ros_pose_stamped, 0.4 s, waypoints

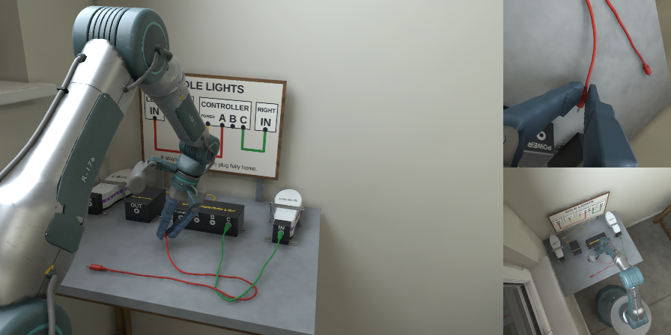R 571 6 40, -16 33 -93, -39 85 37, 8. Base. Camera -212 -285 521, 94 9 -34, 12 -99 6
pose: {position: {x: 0.5710, y: 0.0060, z: 0.0402}, orientation: {x: 0.210, y: -0.960, z: -0.182, w: 0.043}}
gripper: {position: 0.0081}
base: {forward: 0.0000, left: 0.0000, turn_left: 0.000}

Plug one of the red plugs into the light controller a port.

pose: {position: {x: 0.6095, y: -0.0439, z: 0.0409}, orientation: {x: -0.016, y: -0.983, z: -0.183, w: -0.004}}
gripper: {position: 0.0000}
base: {forward: 0.0007, left: 0.0006, turn_left: 0.000}
